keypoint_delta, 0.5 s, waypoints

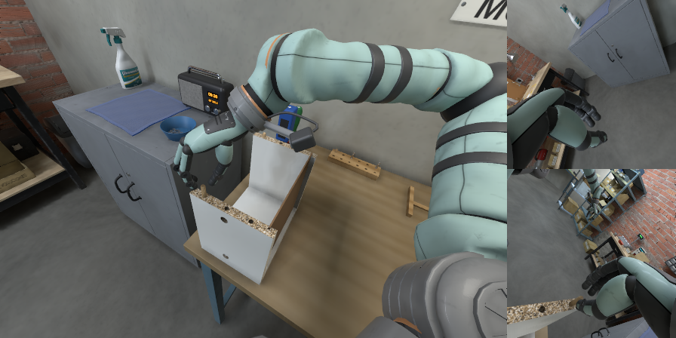R -62 228 217, -16 99 -4, -96 -16 -25, 15, tips 13 26 105, 20 54 105, 6 53 105. L -720 323 -150, 0 100 -1, 19 -1 -98, 16, tips 12 -25 105, 20 -54 105, 5 -54 105. Base. Head -30 35. Camera 472, 5 67 74, 100 -8 0

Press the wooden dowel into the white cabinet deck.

R464494491532498509540510511t500500500i500500500m500500500 L501501499497499506499499497t500500500i500500500m500500500 B500500500 E500500
